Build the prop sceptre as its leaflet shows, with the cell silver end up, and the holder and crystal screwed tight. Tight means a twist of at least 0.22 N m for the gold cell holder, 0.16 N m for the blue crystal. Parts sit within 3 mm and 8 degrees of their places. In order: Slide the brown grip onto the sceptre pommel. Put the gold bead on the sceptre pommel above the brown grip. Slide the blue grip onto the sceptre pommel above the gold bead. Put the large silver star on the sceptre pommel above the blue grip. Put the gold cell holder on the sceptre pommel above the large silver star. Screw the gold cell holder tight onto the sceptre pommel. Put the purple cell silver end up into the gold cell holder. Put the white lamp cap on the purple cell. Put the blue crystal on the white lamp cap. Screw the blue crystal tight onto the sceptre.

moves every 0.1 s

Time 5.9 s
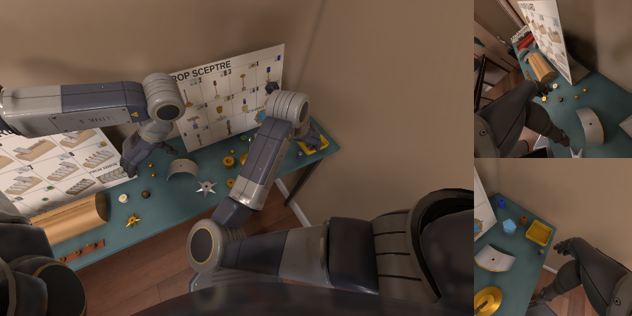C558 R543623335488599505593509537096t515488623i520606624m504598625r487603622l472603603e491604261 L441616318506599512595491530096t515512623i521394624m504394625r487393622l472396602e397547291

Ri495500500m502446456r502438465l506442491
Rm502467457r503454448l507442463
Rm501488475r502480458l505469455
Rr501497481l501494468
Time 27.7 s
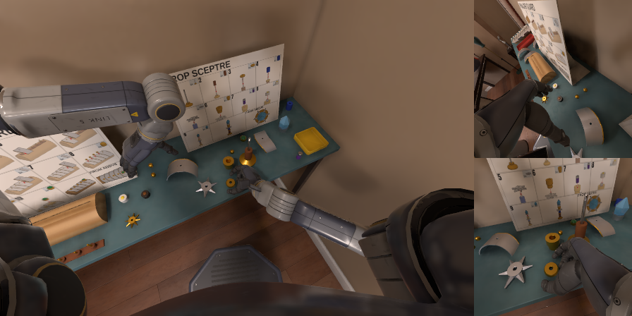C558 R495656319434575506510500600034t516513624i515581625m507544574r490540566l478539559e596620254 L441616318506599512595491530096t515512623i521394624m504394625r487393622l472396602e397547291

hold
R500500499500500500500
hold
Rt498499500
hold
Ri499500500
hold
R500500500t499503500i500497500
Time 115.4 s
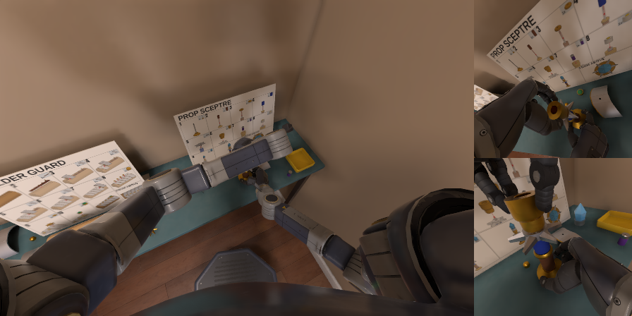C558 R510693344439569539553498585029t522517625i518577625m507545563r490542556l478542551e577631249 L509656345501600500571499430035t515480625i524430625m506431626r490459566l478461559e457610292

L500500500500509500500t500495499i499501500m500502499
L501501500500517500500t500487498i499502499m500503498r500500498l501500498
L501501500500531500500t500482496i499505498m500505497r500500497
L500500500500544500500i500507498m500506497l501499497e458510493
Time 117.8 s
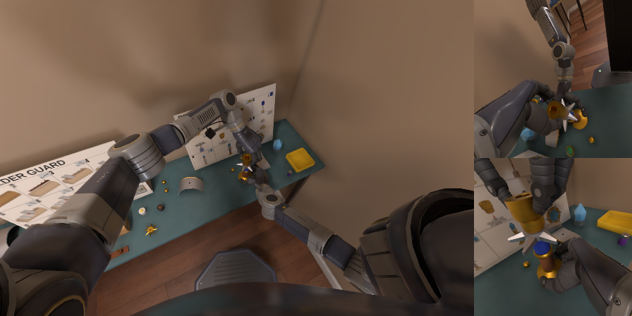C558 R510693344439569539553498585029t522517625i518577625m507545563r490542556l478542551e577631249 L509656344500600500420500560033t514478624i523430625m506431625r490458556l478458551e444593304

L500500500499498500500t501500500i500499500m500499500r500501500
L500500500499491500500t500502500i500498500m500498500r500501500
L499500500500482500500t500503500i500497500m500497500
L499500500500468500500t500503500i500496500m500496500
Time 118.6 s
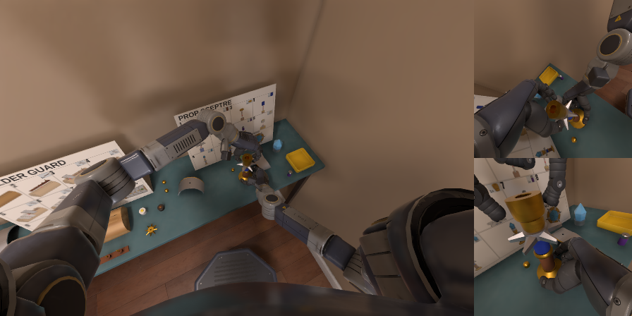C558 R511693344439569539553498585029t522517625i518577625m507545563r490542556l478542551e577631249 L509657345500600500403500475046t515484624i524423625m506423626r490459561l478460555e424604294

L501499501500457500500r500500502l500500502
L500500500500458500500r500500502l500500502e499517485
L500500500500458500500
L500500501500457500500r500500502
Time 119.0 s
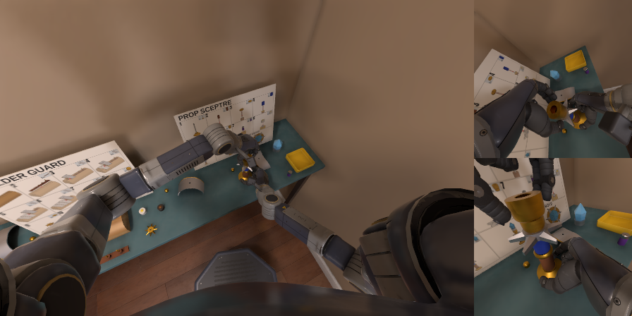C558 R511693344439569539553498585028t522517625i518577625m507545563r490542556l478542551e577631249 L509656345501600500437500422046t515484624i524423625m506423626r490459564l478460558e423611288

L500501501500454501500r500500502l500500501
L500502500499451501500e532511500
L499502500499450501500r500500501l501500501
L499501501500450501500l501501501
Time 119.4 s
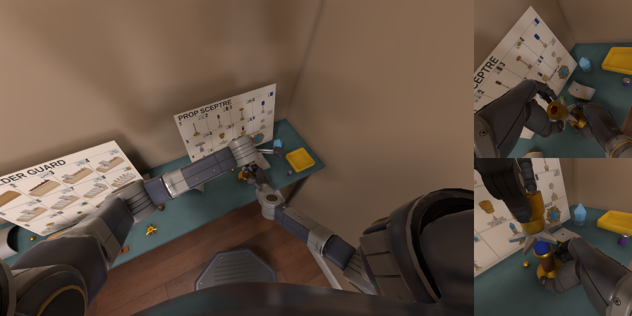C558 R510693344439569539553498585029t522517625i518577625m507545563r490542556l478542551e577631250 L509656345502600500504499400046t515484624i524423625m506423626r490460565l479460559e436616287

L499501500500450502500e545493511
L499501500499453502500
L499501499499461501500
L499501498499472501500
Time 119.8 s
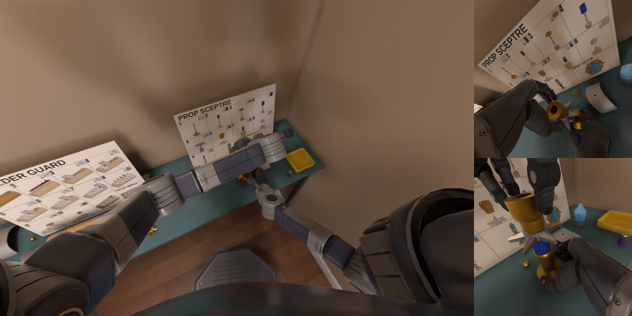C558 R510693344439569539552498585029t522517625i518577625m507545563r490542556l478542551e577631249 L509656345501600500563499422046t515484624i524423625m506423626r490460566l479461559e453613290

L499500499500486501500
hold
hold
Lt500498500i500502500m501502500
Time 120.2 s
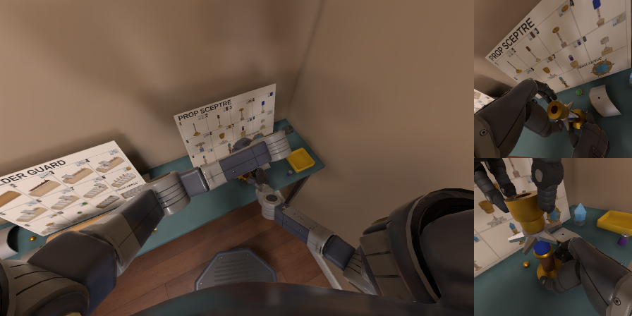C558 R510693344439569539553498585029t522517625i518577625m507545563r490542556l478542551e577631249 L509656345500600500568500427046t515484624i524423625m506423626r490460566l479461559e457612291

L500501501t500495500i500505500m501506500
hold
L500501500499501500500t500496500i500505500m500506500
L499500500499502500500t500501500i500505500m500506500
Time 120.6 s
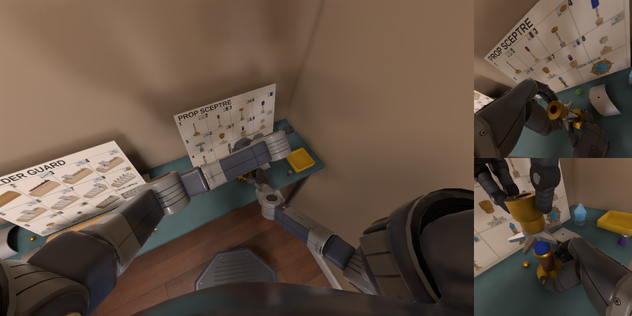C558 R510693344439569539552498585029t522517625i518577625m507545563r490542556l478542551e577631249 L509656345500600500568500426036t515480624i524429625m507429626r490460566l479461559e457612291

L499500500500504500500i500505500m500501499
L500500500500509500500i500502500
L500500500500517500500t500488498i499505499m499506498r500500499l500500499
L500501500500533500500t501477495i499510497m499512496r500500497l500500498e467507496
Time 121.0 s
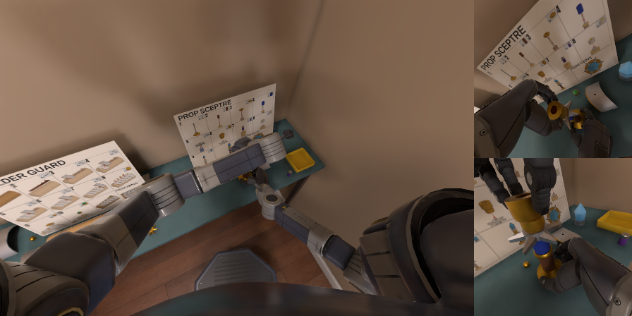C558 R510693344439569539552498585029t522517625i518577625m507545563r490542556l478542551e577631249 L509656345500600500551500414034t516479624i523431626m506431625r491460565l479461559e453613290

L500501500500546499500t501478495l501500497
L499500500500552499500i499510497m500511497r500500497
L499500500500553500500t501476493i499512497m500512496r500500497l501499497e455502491
L500501500500553500500t501473492i498513496m500514495
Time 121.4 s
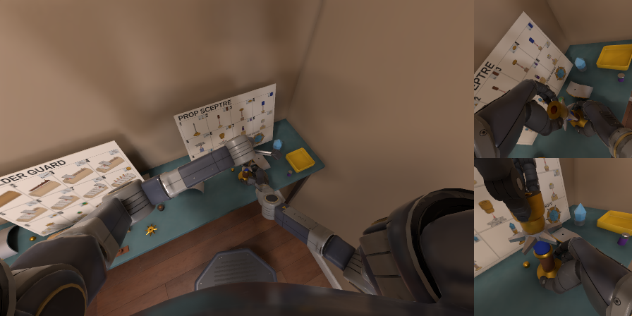C558 R511693344439569539553498585029t522517625i518577625m507545563r490542556l478542551e577631249 L509656345499600499476499403032t517478624i524431625m506431625r491460561l480460555e434616286

L500501500500553499500t500471491i498515496m499515495r499500497l500500498e464488501
L500500499500549499500r499500497l500500498
L500501500500545499500l500500498
L500501500499540499500m500516494r500499498l500499498
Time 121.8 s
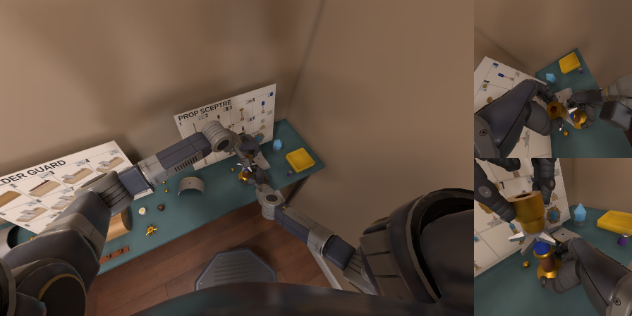C558 R511693344439569539553498585029t522517625i518577625m507545563r490542556l478542551e577631249 L509657345500600500418500442032t517478624i523431625m505432625r490460558l479460553e422609289

L499500500499535499500
L500500500500533500500
L500500500500532500500t497472491m501515494r500499499l500499499
L500500499499531500500
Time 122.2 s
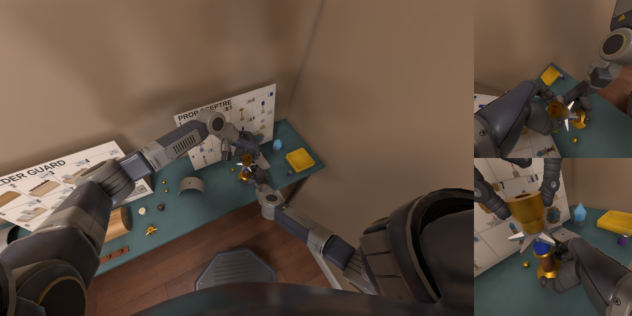C558 R510693344439569539553498585029t522517625i518577625m507545563r490542556l478542551e577631249 L509656345500600501402500481031t520478624i523430625m505433625r490459557l479459552e424604294

L500500498499531500500t494471491i499516495m501513495r500499499l500499499
L500500498499525500500
L500500498499513500500
hold
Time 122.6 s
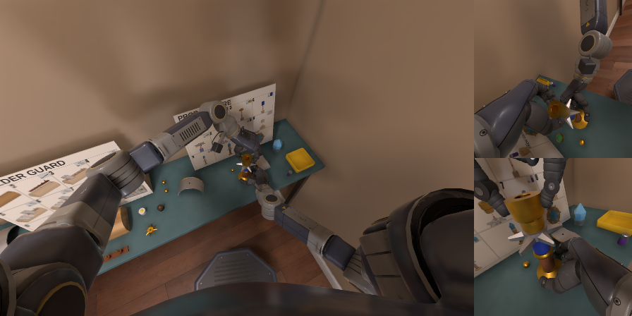C558 R510693344439569539553498585029t522517625i518577625m507545563r490542556l478542551e577631249 L509657345500600500401500513031t519478624i523430625m506433625r490458556l478458551e430601298

L499500497500502500500t493471491r499499500
hold
Lt492472491
L500500500500500500500
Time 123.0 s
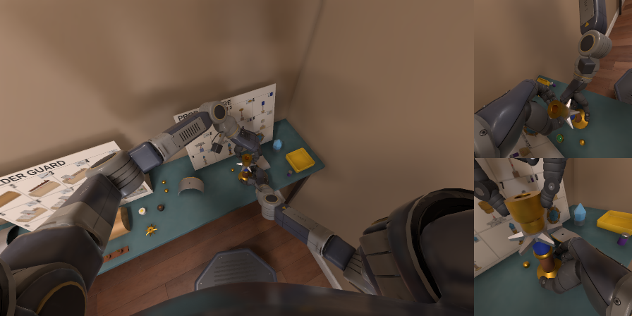C558 R510693344439569539553498585029t522517625i518577625m507545563r490542556l478542551e577631249 L509657345501600501401501514031t518478624i523430625m506433625r490457556l478458551e430601297

hold
hold
Lt492472491
L500500500500500500500
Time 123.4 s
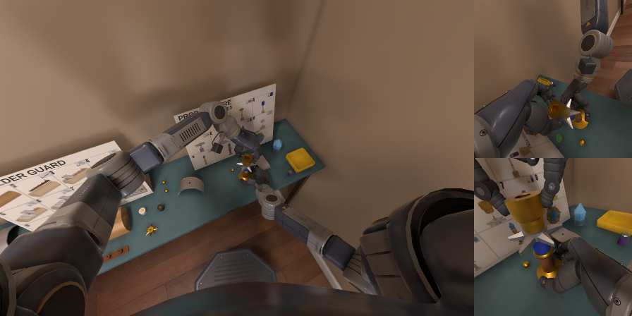C558 R511693344439569539553498585029t522517625i518577625m507545563r490542556l478542551e577631249 L509657345501600501401501513031t517478624i523430625m506433625r490457556l478458551e430602298

hold
hold
hold
R501506499t495510498i499492499r500501500 L499500499499502500500t495480495i499511498m500509497
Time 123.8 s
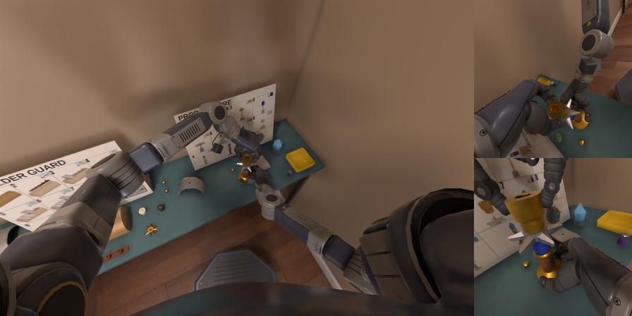C558 R511693344440569539553498585029t522517625i518577625m507545563r490542556l478542551e577631249 L509657345501600501401501512031t516478624i524430625m506433625r490457556l478458551e430602297

R502500498t499503500i500498500r500501500 L499499498499503501500t498494499i500503499m500503499
R502495498t500499500i500501500r500499500 L499499498499502501500t500501500i500499500m500499500
R504490497t500498500i500503500r500499500 L499496499t500502500i500498500m500498500
R510485493t500496500e523489508 L499486498t500503500i500497500m500497500
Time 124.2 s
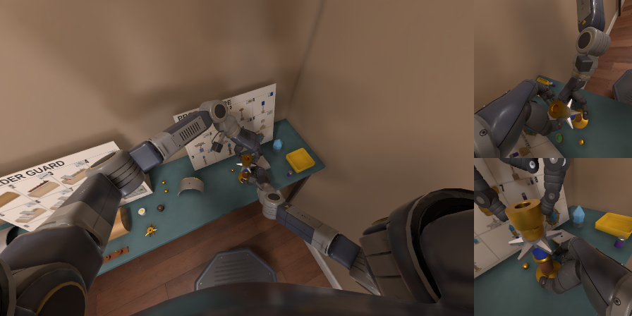C558 R512690343440571538553500585031t522516625i518578625m507545563r490542556l478542551e580630249 L509655344500600499401500514036t516480624i524428626m506431625r490457556l478458551e430601297

R518482488t497496500i499502500m500499505r500498502l500499501e533482508 L499476498t500504500i500496500m500495500
R524481485500499500500t495498500m500498507r500499506l501498505e536478503 L495473500498495500500t500508500i500490500m500488500r500502504l500501501
R529480485499497500500t495499500i498501501m500498508r500499506l500498504e538475499 L492474501496489500500i500493500r500501504l501502505
R532477492498491499500t496500500m499500506l501498504e542467504 L488478502494485500500r500501507l500502504
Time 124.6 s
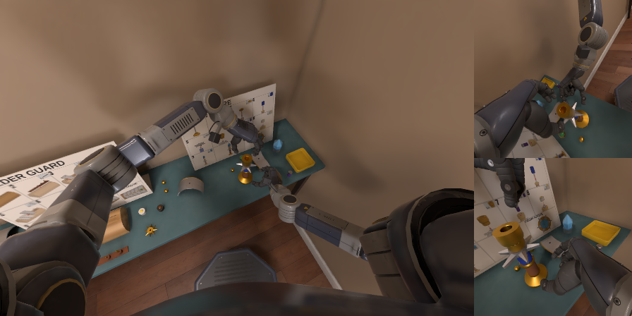C558 R522683338440571536551500586033t518513625i516580625m507543570r490540561l478540555e596620251 L507645345500600497400500506052t516487624i524420626m506420625r490459559l478460553e426598298

R534476501498486497500r500500502l501499504e543458514 L487483503493484500500t499501500i500499500r500501505l501502504
R537482513498483496500m500501502r500500502l501500504e540452527 L487485504494483500500r500501505l501502503
R541490522498482496500r500500502 L486486503494483500500r500500502
R544494524498482497500t499500500m500500501r500500502 L486486503494483499500r500500502l501500502
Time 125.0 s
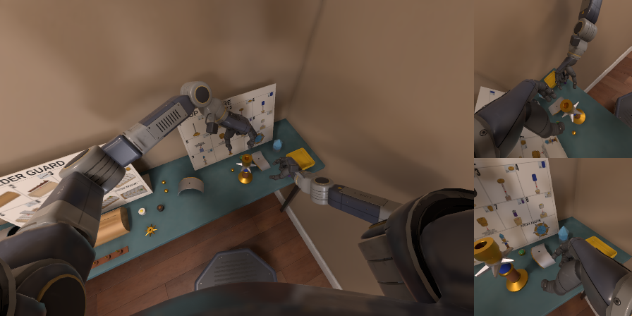C558 R538676342437575519529501596034t516513625i515580626m506544573r490540564l479539559e613601260 L502638346502599487402500481054t515488624i524419626m506418625r490460565l479462557e420597296

R546494520498483497500r500500502 L486485503494483498500
R547493512499483497500 L486485502494483498500l500499501
R545492505500484497500e508482500 L485485502494483498500l500499501e486497494
R537493499500488498500e505491496 L485485502494483497500e486497494
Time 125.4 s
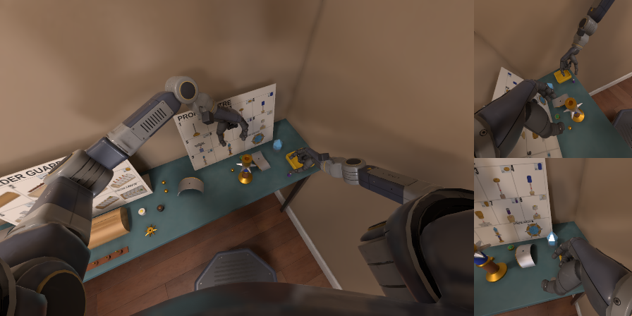C558 R560672348438579500502502600034t515513625i515580626m506544574r490540566l479539559e618588265 L495631347511597479412500453054t515488624i524419626m506418625r490460566l479461559e414596293

R526495497499491499500e502495498 L486486502494483497500e487499493
R512497498 L485486502495483497500e488500492
L485486502495483496500e488501491
L485486502495483496500e488501491
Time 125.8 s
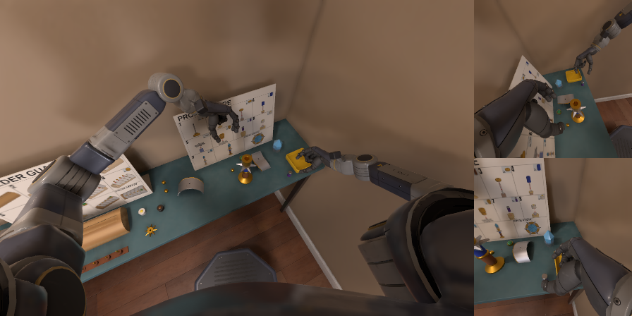C558 R565672347439579496496502600034t515513625i515580626m506544574r490540566l479539559e619586264 L490626349521595476425499434054t515488624i524419626m506418625r490460566l479461559e408596290

R499500498 L485485501495483496500e489501491
L485485502496483495500e489502490
L485486501496484495500e489502490
L485486501497484495500e490502490
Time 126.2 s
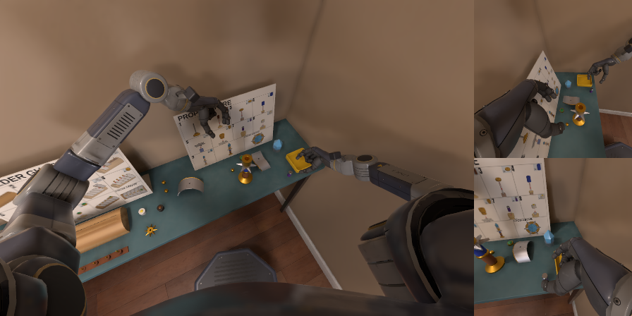C558 R565672347439579496496502600034t515513625i515580626m506544574r490540566l479539559e619586264 L484618350535591477447499415054t515488624i524419626m506418625r490460566l479461559e403597285

L485485501497483495500e490502489
L485485501497483494500e491503489
R499499499 L486486501498483494500
L486486501498483494500
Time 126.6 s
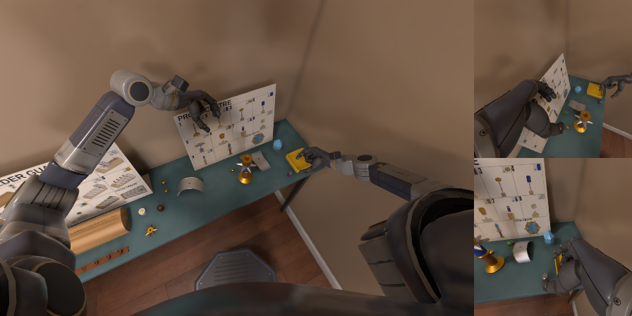C558 R565672347439579496496502600034t515513625i515580626m506544574r490540566l479539559e619586264 L479612351548586485471499404054t515488624i524419626m506418625r490460566l479461559e399599280

L486486501498483494500
L486486500499483494500
L485485500499483494500
L486485500499483494500e494502491
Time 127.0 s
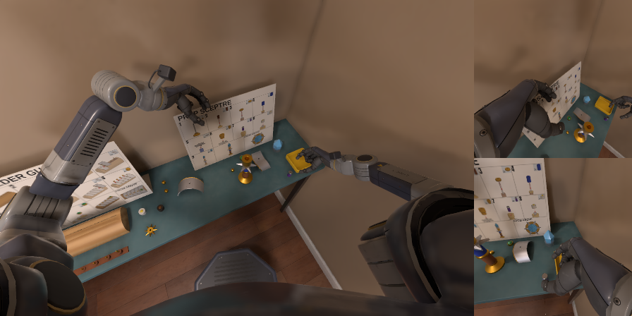C558 R565672347439579496496503600034t515513625i515580626m506544574r490540566l479539559e619586264 L473605353558581497497499400054t515488624i524419626m506418625r490460566l479461559e396601275

L486486500500484494500
L486486500501483494500
L486486500501483494500
L487486500501484494500
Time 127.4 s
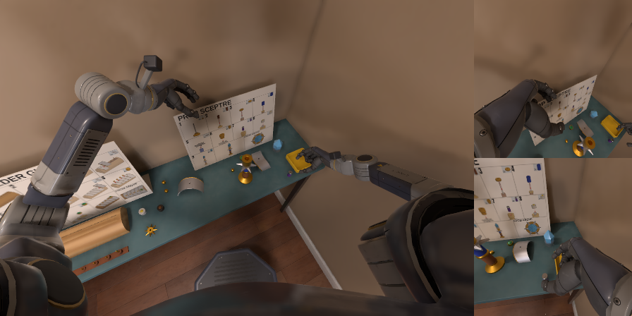C558 R565672347439579496496503600034t515513625i515580626m506544574r490540566l479539559e619586264 L468600354564576512519499402054t515488624i524419626m506418625r490460566l479461559e395603271

L489488500501485494500
L491491500501489496500
L494493499501493498500
L497496499501496499500e498499499
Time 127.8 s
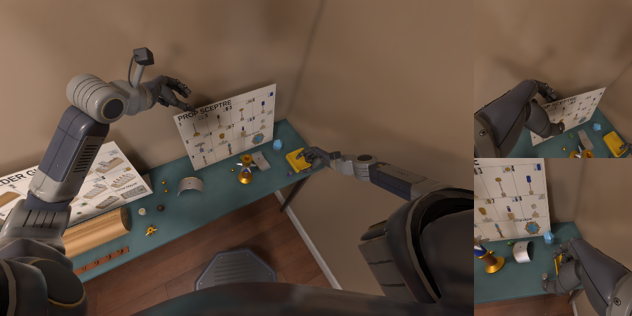C558 R565672347439579496496503600034t515513625i515580626m506544574r490540566l479539559e619586264 L464595355565571525536499407054t515488624i524419626m506418625r490460566l479461559e396605270

hold
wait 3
L499500498
L499499497
hold
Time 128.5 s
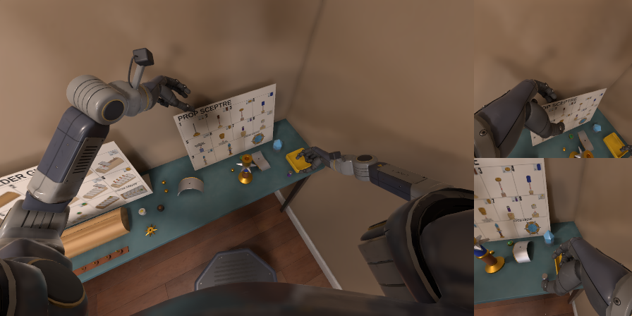C558 R565672347439579496496503600034t515513625i515580626m506544574r490540566l479539559e619586264 L464595354565571525537499407054t515488624i524419626m506418625r490460566l479461559e395604269

hold
hold
R496509499501499499500t500505500i500495500
R493520498
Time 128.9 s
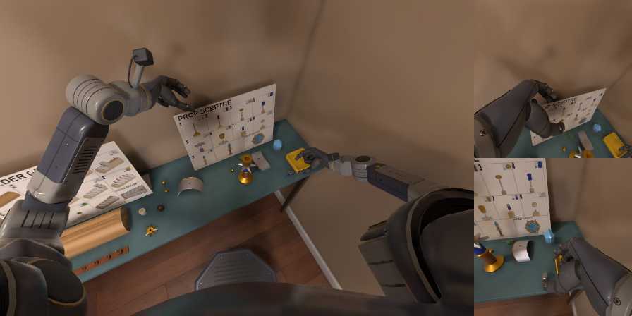C558 R564675347439579496496502600030t515515625i515577626m506544574r490540566l479539559e619588264 L464595354565571525537499407054t515488624i524419626m506418625r490460566l479461559e395604270

R491524498502500500500t500505500i500494500
R492522498t500505500i500494500
R493519498501500500500t500504500
R494516499t500502499i500496499
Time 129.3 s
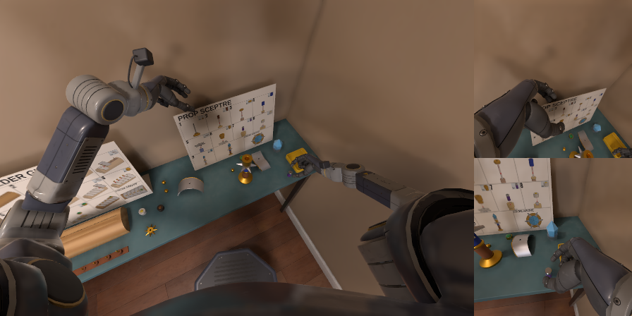C558 R561684347439579497495500600021t515521625i516571626m506544574r490540566l479539559e614597263 L464595354565571525537499407054t515488624i524419626m506418625r490460566l479461559e395604270

R494514499t500507498i500493498m500500499r500500499l500500499
R495512498t500502500i499500500m500500501r500500501l500500501
R498506499m500500501r500500501
R499501499m500500501l500500501
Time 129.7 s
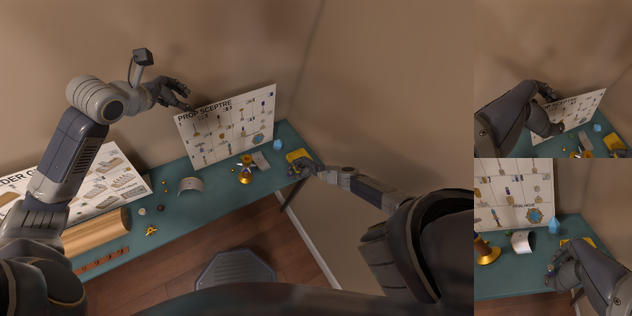C558 R560688347439579497495500600018t515524624i515570625m506544574r490540566l479539560e612602264 L464595354565571525537499407054t515488624i524419626m506418625r490460566l479461559e395604270

R500499499t500499500i500501500
Rr500500499
Rt500505500i500494500
hold
Ri500494500
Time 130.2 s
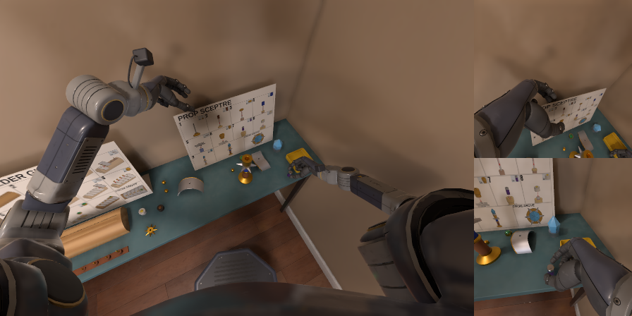C558 R560688347439579497496500600012t515527624i515566626m506544574r490540566l478539560e612602264 L464595354565571525537499407054t515488624i524419626m506418625r490460566l479461559e395604270

Rt500505500i500494500
Ri501494500
Rt500504500i501493500
Rt500504500i501493500
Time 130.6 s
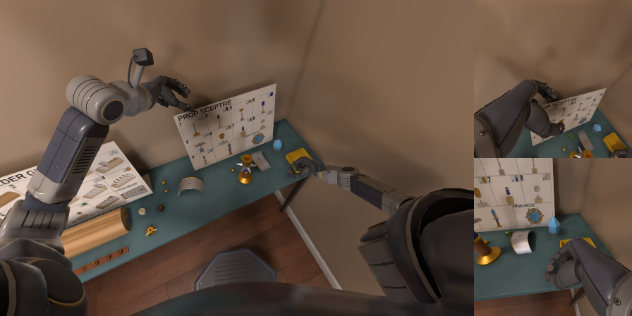C558 R560688347439579497496500600005t515531625i516560626m506544574r490540566l478539560e612602264 L464595354565571525537499407054t515488624i524419626m506418625r490460566l479461559e395604270

Rt500501499i500497499
Rt500505498i500494497m500500499l501500499
Rt501510497i502491496m500500497r500500497l501500497
Rt501513496i502489496
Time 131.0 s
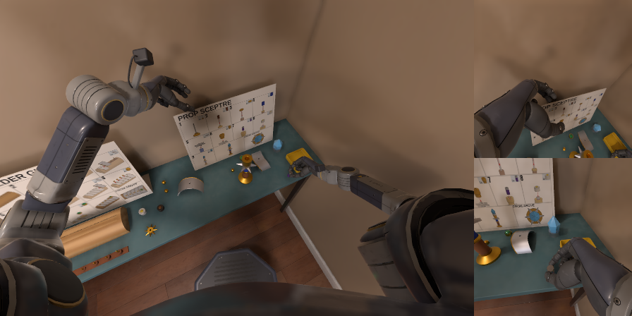C558 R560688347439579497496500600004t515531624i516558625m506544573r490540564l479539558e612602264 L464595354565571525537499407054t515488624i524419626m506418625r490460566l479461559e395604270

Rm500500497r500500497l501500497
Rm500500497r500500497l501500497
Rt501511497m500500497
Rm500500497r500500497l500500498
R499497499m500500497r500501497l500500498
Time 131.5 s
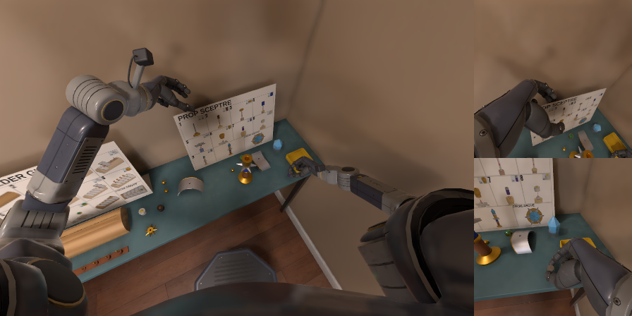C558 R560688347439579497496500600004t515532624i516558625m506544569r490540560l479539555e612602264 L464595354565571525537499407054t515488624i524419626m506418625r490460566l479461559e395604270

R498487499
R496476499m500500497r500501498l500501498
R486469499
R476465500m500500497r499501498
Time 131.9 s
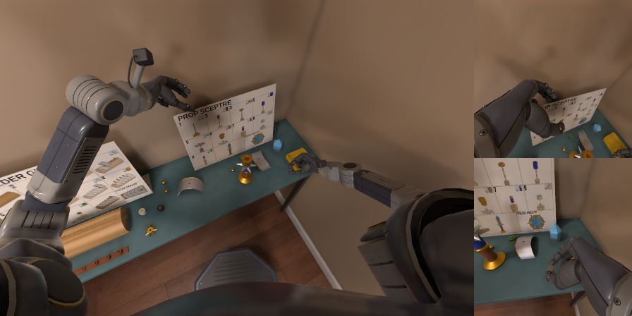C558 R557680347439579497496500600004t515532624i516558625m506544565r490541558l479540552e616594265 L464595354565571525537499407054t515488624i524419626m506418625r490460566l479461559e395604270

R469464500500499500500
R466464500m500501498r500501499l500501499
R464465501
R464465500
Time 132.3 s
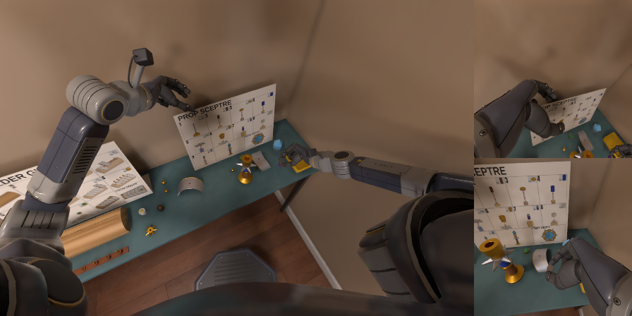C558 R543664347439579497495500600004t515532624i516558625m506545563r490542556l478541551e618579275 L464595354565571525537499407054t515488624i524419626m506418625r490460566l479461559e395604270

R465464500500499501500r499501499
R466464500
R466466500
R468468500e486472526
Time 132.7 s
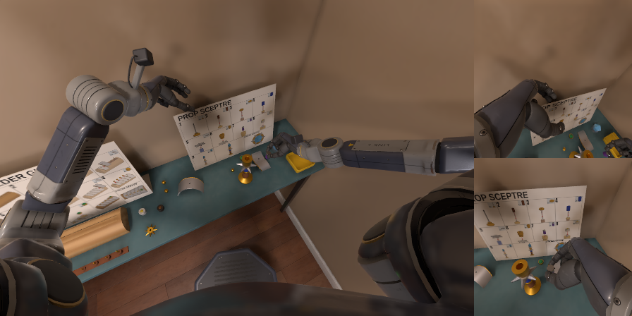C558 R528649347439579496494500600004t515532624i516558625m506545563r489542556l478541551e614564289 L464595354565571525537499407054t515488624i524419626m506418625r490460566l479461559e395604269

R475474500e487480518
R483482500e491487512
R491490499
hold
